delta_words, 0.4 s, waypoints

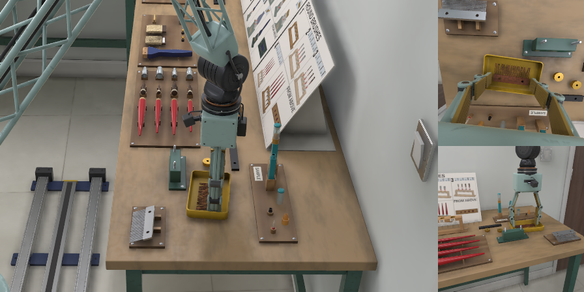R 47 1104 1402, 0 100 0, 6 0 100, 114. Base. Camera 1136, 3 57 82, 100 -5 0

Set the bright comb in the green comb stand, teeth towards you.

R left 6 up 43 near 4 ccw 1 open 10
